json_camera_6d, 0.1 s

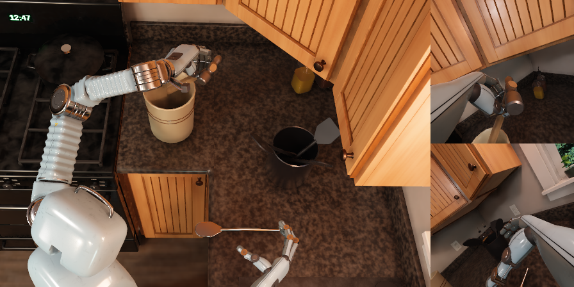R 127 255 1201, -47 -59 65, 87 -42 25, 108, tips 16 23 126, 25 155 127, 7 155 127, -11 156 122, -28 156 103. L -41 -209 1311, 30 49 82, -37 85 -37, 16, tips 15 -73 127, 25 -106 127, 6 -107 128, -11 -99 123, -28 -103 106. Camera 1413, 4 -52 -86
{"right": {"position": [0.127, 0.255, 1.201], "rotation": [-0.128, -0.685, -0.717, 0.872, -0.422, 0.248], "gripper": 0.108, "thumb": [0.016, 0.023, 0.126], "index": [0.025, 0.155, 0.127], "middle": [0.007, 0.155, 0.127], "ring": [-0.011, 0.156, 0.122], "little": [-0.028, 0.156, 0.103]}, "left": {"position": [-0.041, -0.209, 1.311], "rotation": [0.876, 0.194, -0.443, -0.375, 0.851, -0.369], "gripper": 0.016, "thumb": [0.015, -0.073, 0.127], "index": [0.025, -0.106, 0.127], "middle": [0.006, -0.107, 0.128], "ring": [-0.011, -0.099, 0.123], "little": [-0.028, -0.103, 0.106]}}

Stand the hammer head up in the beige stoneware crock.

{"right": {"position": [0.126, 0.254, 1.201], "rotation": [-0.128, -0.685, -0.717, 0.872, -0.422, 0.247], "gripper": 0.108, "thumb": [0.016, 0.023, 0.126], "index": [0.025, 0.155, 0.127], "middle": [0.007, 0.155, 0.127], "ring": [-0.011, 0.156, 0.122], "little": [-0.028, 0.156, 0.103]}, "left": {"position": [-0.067, -0.210, 1.340], "rotation": [0.852, 0.125, -0.509, -0.364, 0.840, -0.402], "gripper": 0.002, "thumb": [0.018, -0.093, 0.118], "index": [0.023, -0.090, 0.123], "middle": [0.006, -0.096, 0.124], "ring": [-0.011, -0.099, 0.123], "little": [-0.028, -0.103, 0.106]}}
